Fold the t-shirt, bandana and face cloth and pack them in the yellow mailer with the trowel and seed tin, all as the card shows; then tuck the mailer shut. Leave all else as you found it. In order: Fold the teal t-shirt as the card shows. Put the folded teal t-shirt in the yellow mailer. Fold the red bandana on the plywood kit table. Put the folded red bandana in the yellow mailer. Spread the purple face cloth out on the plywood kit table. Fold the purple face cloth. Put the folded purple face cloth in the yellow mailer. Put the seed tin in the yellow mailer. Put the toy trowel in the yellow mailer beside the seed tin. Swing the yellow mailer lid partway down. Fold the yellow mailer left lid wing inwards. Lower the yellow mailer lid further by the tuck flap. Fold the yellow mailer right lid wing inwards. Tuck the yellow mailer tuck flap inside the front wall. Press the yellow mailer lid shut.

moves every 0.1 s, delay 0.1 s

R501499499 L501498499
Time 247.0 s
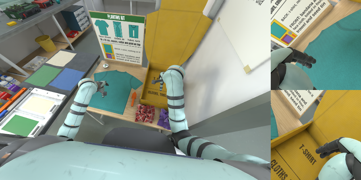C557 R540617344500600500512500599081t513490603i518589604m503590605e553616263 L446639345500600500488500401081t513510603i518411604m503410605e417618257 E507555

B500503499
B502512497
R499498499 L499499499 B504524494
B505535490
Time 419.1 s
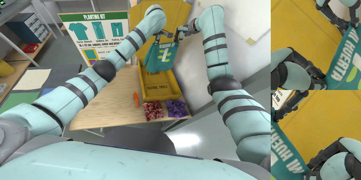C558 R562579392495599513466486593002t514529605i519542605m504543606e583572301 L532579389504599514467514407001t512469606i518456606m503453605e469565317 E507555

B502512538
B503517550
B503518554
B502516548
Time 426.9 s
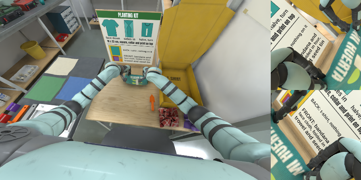C557 R517632371496597522486478596002t514529605i519542605m504543606e572602284 L487632375512597519448523417001t512469606i518456606m503453605e422605292 E507555

R498516484497500500500e502506492 L499515484498500501500
R499517485498500500500e501508491 L498517484498500501500
R499516486498500500500e500507491 L499517486498500501500
R499517486498500500500e499506492 L499517487498500501500
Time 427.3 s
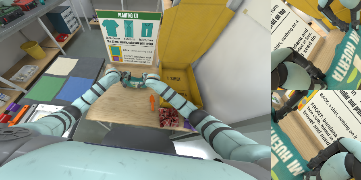C557 R516640365497598519486481597002t514529605i519542605m504543606e573605280 L486640368510598516448519417001t512469606i518456606m503453605e421608287 E507555

R499517487498500500500e499505493 L499516487498500501500
R499517488498500500500 L499516488498500501500
R499515490498500500500 L499516489499500501500
R499514491498500499500 L500515490499500501500
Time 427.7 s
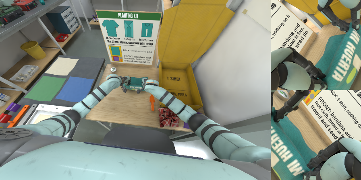C557 R516649359498599515486485598002t514529605i519542605m504543606e573608276 L486649362508599513448515416001t512469606i518456606m503453605e421610283 E507555

R499514492498500499500 L500513492498500502500
R499513493498500500500 L499513493
R500512494498500500500 L500512494498500501500
R500511494498500500500 L500511495498500501500
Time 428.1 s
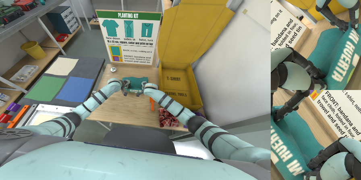C557 R515655356498599512486487598002t514529605i519542605m504543606e571610274 L485655359507599511448513416001t512469606i518456606m503453605e421612280 E507555

R500509495498500500500 L500509496499500501500
R500508496 L500508496499500501500
R500507497499500500500 L500507497
R500506498499500500500 L500505498499500501500
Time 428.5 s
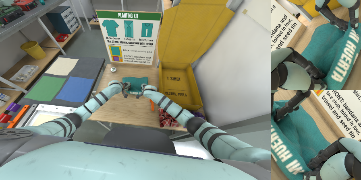C557 R515660354498600510486490599002t514529605i519542605m504543606e570610273 L485660358505600508447510416001t512469606i518456606m503453605e422613279 E507555

L500502498
R500500499 L500500499
hold
hold
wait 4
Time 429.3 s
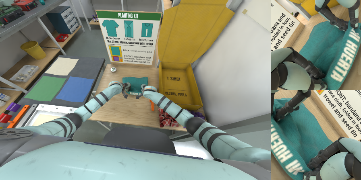C557 R515662354498600509486491599002t514529605i519542605m504543606e570610273 L485662357504600507447509415001t512469606i518456606m503454605e422613280 E507555

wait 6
Rt501517494i498491496m500495497 L500499499t502481493i498513495m501504498
R500499498t500508497i499500499m500503499 L500499498t501492496i499503498m501498499
Rt499495499i499513501m500512500 Lt501507499i500488501m500489501
R500498498t499488499i500517501m500515500 L500499498t501514499i500486499m500486500
R500498497t499486500i499518500m500515500 L500498498t501515499i500481498m500487500
Rt499491500i499511499 L500498497t500510500i500487498m500493500
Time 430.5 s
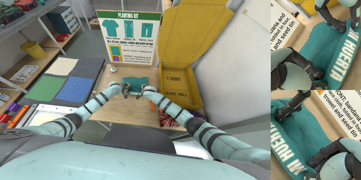C557 R515662353499600509486491599009t513528604i519549606m504550605e570611273 L485662357504600507447509415009t513471605i518453607m504447605e422613279 E507555

R500498498t500497500i499504499 Lt500504500i500493499m500498500
Li500499500
R500498499499500499500
hold
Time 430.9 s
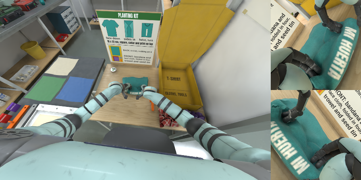C557 R515662353499600509486491599033t513517604i518562605m504562605e570611272 L485662356504600507447509415033t513484605i518438605m503438605e422613279 E507555

R500499499500500500500
Lt500499500
R501497499 L501497498
R501492498 L500491498500499499500
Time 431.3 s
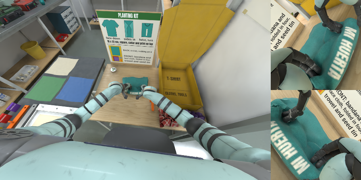C557 R515662353499600508486492599033t513517604i518562605m504562605e570611273 L485662356504600507447509415032t513483605i518438605m504439605e422613279 E507555

R501486497 L498485498
R501480497e506498502 L497479498500498500500
R501477498 L496476498500497501500
R502477498 L496476499500497500500
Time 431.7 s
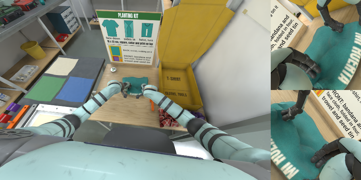C557 R515657352499600508486492599033t513517604i518562605m504562605e572611272 L484656356505600507449509414032t513483605i518438605m504439605e421613278 E507555

R502477499 L495477501500496500500
R502479503500501500500 L494480504501493500500
R502482508 L494482508501491500500
R502484515500501500500 L495484514500491500500
